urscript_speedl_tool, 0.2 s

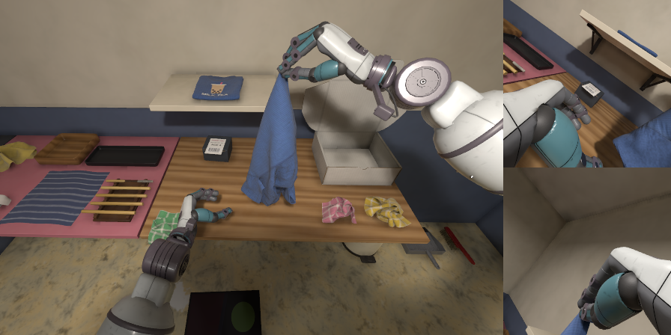R 80 183 521, -74 49 46, -42 -87 26, 0, tips 20 49 153, 29 61 154, 6 60 154. L -104 587 458, 70 42 57, 62 1 -78, 60, tips 21 -18 153, 30 -98 154, 6 -98 155. Base. Head 0 43. Camera 1504, 0 68 73, 100 0 0

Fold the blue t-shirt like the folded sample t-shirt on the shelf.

speedl(in_tool([0.026, 0.163, -0.091, -0.17, -0.04, 0.01]), a=5) # right
rq_move(255) # right
set_thumb([0.000, 0.000, 0.000]) # right
set_index([0.000, 0.000, 0.000]) # right
set_middle([0.000, 0.000, 0.000]) # right
speedl(in_tool([0.008, 0.023, -0.004, -0.04, 0.16, 0.01]), a=5) # left
rq_move(127) # left
set_thumb([0.000, 0.000, 0.000]) # left
set_index([0.000, 0.000, 0.000]) # left
set_middle([0.000, 0.000, 0.000]) # left
set_base([0.000, 0.000, 0.00])
set_head([0.00, 0.00])
